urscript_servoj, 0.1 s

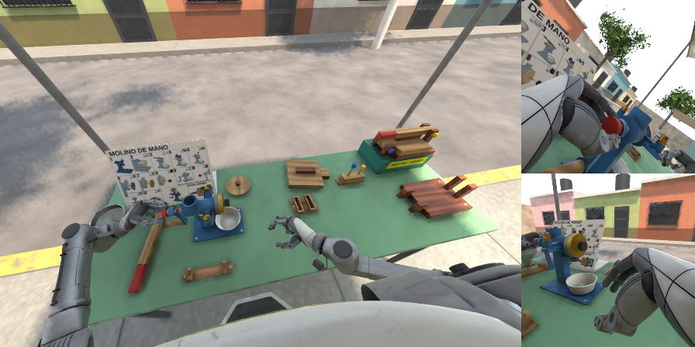R joints -7 56 -53 118 -67 -13 139, 364 -121 122, 17 67 -72, 93 13 34, 46, tips 13 19 134, 26 82 135, 7 82 136, -11 43 71. L joints 7 26 14 79 120 -84 -15, 514 280 169, -24 -97 -8, -92 26 -31, 25, tips 15 -30 134, 25 -71 135, 7 -70 134, -12 -47 60. Torso joints 824. Base. Head -12 49. Camera 130 -16 760, 64 -13 -75, -20 -98 0
servoj([-0.1277, 0.9808, -0.9309, 2.0591, -1.1766, -0.2340, 2.4230]) # right
rq_move(141) # right
set_thumb([0.013, 0.019, 0.134]) # right
set_index([0.026, 0.082, 0.135]) # right
set_middle([0.007, 0.082, 0.136]) # right
set_ring([-0.011, 0.043, 0.071]) # right
servoj([0.1144, 0.4556, 0.2425, 1.3850, 2.1008, -1.4626, -0.2700]) # left
rq_move(194) # left
set_thumb([0.015, -0.030, 0.134]) # left
set_index([0.025, -0.071, 0.135]) # left
set_middle([0.007, -0.070, 0.134]) # left
set_ring([-0.012, -0.047, 0.060]) # left
set_torso([0.824])
set_base([0.000, 0.000, 0.0000])
set_head([-0.2013, 0.8516])

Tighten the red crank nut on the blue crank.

servoj([-0.1287, 0.9800, -0.9294, 2.0588, -1.1778, -0.2325, 2.4240]) # right
set_thumb([0.014, 0.020, 0.134]) # right
set_ring([-0.011, 0.044, 0.071]) # right
servoj([0.1209, 0.4531, 0.2447, 1.3740, 2.1046, -1.4746, -0.2880]) # left
rq_move(230) # left
set_thumb([0.015, -0.045, 0.129]) # left
set_index([0.025, -0.062, 0.133]) # left
set_middle([0.007, -0.065, 0.132]) # left
set_base([0.000, 0.000, -0.0002])
set_head([-0.2001, 0.8525])
